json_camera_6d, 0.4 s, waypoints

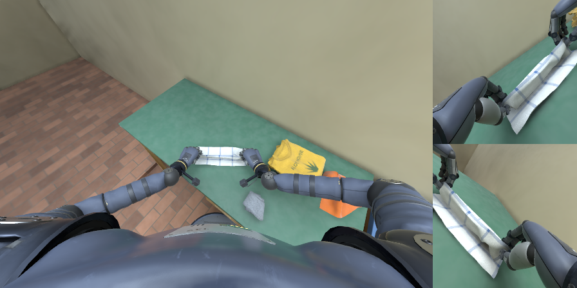R 140 71 764, -14 11 98, -29 -95 7, 0, tips 15 44 122, 22 55 125, 4 54 124, -12 51 122, -28 52 109. L -95 66 767, 19 13 97, -37 93 -5, 0, tips 15 -46 122, 21 -57 125, 4 -55 124, -13 -53 122, -28 -55 109. Base. Head 3 58. Camera 1528, 0 -53 -85
{"right": {"position": [0.140, 0.071, 0.764], "rotation": [-0.945, 0.279, -0.170, -0.294, -0.953, 0.068], "gripper": 0.000, "thumb": [0.015, 0.044, 0.122], "index": [0.022, 0.055, 0.125], "middle": [0.004, 0.054, 0.124], "ring": [-0.012, 0.051, 0.122], "little": [-0.028, 0.052, 0.109]}, "left": {"position": [-0.095, 0.066, 0.767], "rotation": [0.907, 0.354, -0.226, -0.374, 0.926, -0.051], "gripper": 0.000, "thumb": [0.015, -0.046, 0.122], "index": [0.021, -0.057, 0.125], "middle": [0.004, -0.055, 0.124], "ring": [-0.013, -0.053, 0.122], "little": [-0.028, -0.055, 0.109]}, "base": [0.000, 0.000, 0.000], "head": [0.052, 1.014]}

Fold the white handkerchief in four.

{"right": {"position": [0.140, 0.092, 0.772], "rotation": [-0.945, 0.276, -0.176, -0.282, -0.959, 0.009], "gripper": 0.000, "thumb": [0.017, 0.050, 0.120], "index": [0.021, 0.048, 0.122], "middle": [0.004, 0.053, 0.124], "ring": [-0.012, 0.051, 0.122], "little": [-0.028, 0.052, 0.109]}, "left": {"position": [-0.096, 0.087, 0.775], "rotation": [0.907, 0.356, -0.225, -0.364, 0.931, 0.008], "gripper": 0.000, "thumb": [0.016, -0.051, 0.119], "index": [0.020, -0.051, 0.123], "middle": [0.004, -0.055, 0.124], "ring": [-0.013, -0.053, 0.122], "little": [-0.028, -0.055, 0.109]}, "base": [0.000, 0.000, 0.000], "head": [0.049, 1.014]}
